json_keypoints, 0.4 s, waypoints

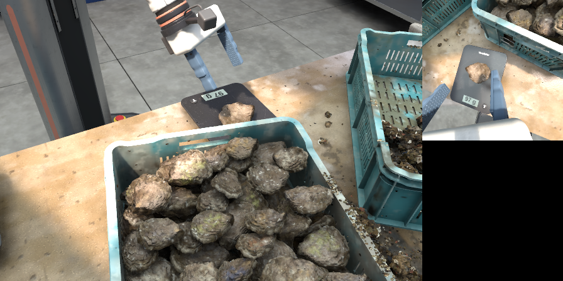R 419 -239 143, 54 -14 -83, -25 -97 0, 96. Camera 581 -799 540, -20 70 -68, 96 29 2
{"arm": {"points": [353.9, -222.6, 242.1, 433.5, -183.2, 142.8, 404.6, -295.5, 142.8]}}

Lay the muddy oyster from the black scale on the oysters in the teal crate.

{"arm": {"points": [356.6, -222.8, 193.5, 436.1, -182.6, 94.3, 408.1, -295.2, 94.1]}}
